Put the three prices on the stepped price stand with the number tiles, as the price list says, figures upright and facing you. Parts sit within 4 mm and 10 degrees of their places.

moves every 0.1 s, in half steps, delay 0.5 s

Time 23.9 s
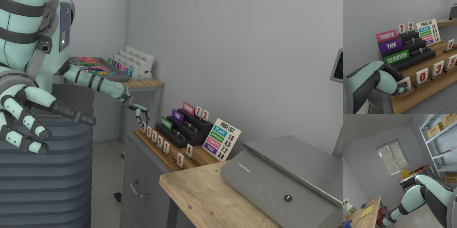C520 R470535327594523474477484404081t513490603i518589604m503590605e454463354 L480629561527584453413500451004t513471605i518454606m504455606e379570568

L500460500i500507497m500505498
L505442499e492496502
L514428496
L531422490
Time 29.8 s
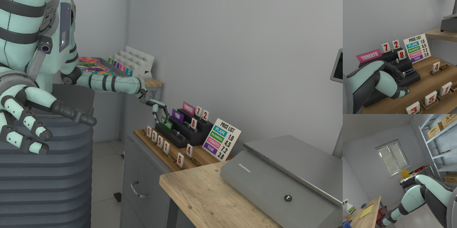C520 R470535327594523474477484404081t513490603i518589604m503590605e454463354 L498617541528584453413501451021t513478604i518444605m503444606e390577558

hold
hold
L502516492t500497500i500502500m500504500
L506532485t500495500i500504500m500506500
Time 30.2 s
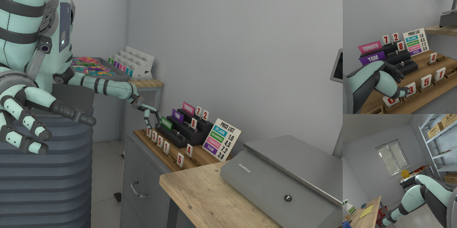C520 R470535327594523474477484404081t513490603i518589604m503590605e454463354 L493621540527584452413500451021t513478604i518444605m503444606e387577557

L504532489500498500500
L504524493t500496500i500504500m500506499
L501512498t500496500i500504500m500505499
Lt500496500i500504500m500504500
L497498501t500496500i500504500
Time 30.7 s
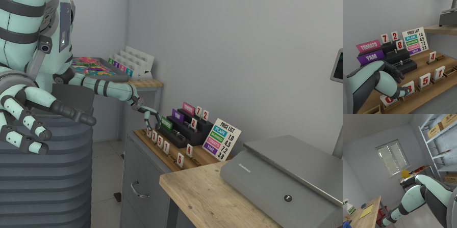C520 R470535327594523474477484404081t513490603i518589604m503590605e454463354 L493625539527584452413500451017t513476604i518446605m503447606e388578555

Lt500497499i500501500
Lt500493498i499504499m501502499
Lt501490497i499506498m501504498
Lt501491497
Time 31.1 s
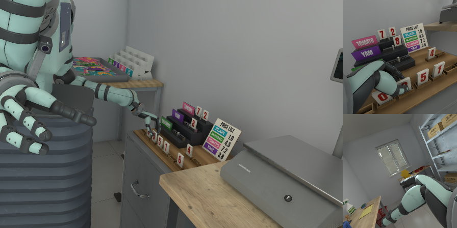C520 R470535327594523474477484404081t513490603i518589604m503590605e454463354 L494629538528584453413500450007t513471604i518450605m503453605e389579553

L499496502t501491497m500505498
L499482502
L501464503
L513450510
